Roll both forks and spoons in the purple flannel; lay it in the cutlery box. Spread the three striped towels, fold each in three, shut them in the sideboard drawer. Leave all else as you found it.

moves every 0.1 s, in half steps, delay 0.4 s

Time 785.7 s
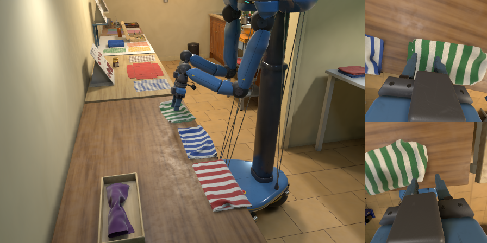C525 R488666717471596492474500596045e576641741 L484673656473596492472500596046e573637641

L496522499
L500520500
L502520501
L503518500
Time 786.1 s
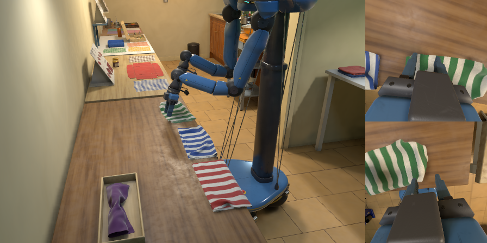C525 R488666717471596492474500596045e576641741 L476679653474596492472500596046e568636641

L503514500
L500510500
L500506500
hold
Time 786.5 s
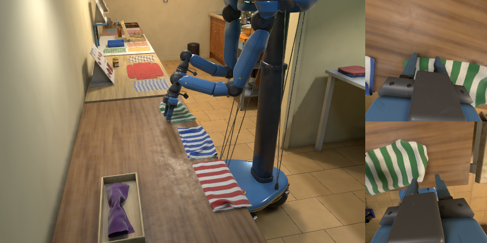C525 R488666717471596492474500596045e576641741 L475684653474596492472500596046e568636641

L500508500
hold
hold
L500508500500500500496
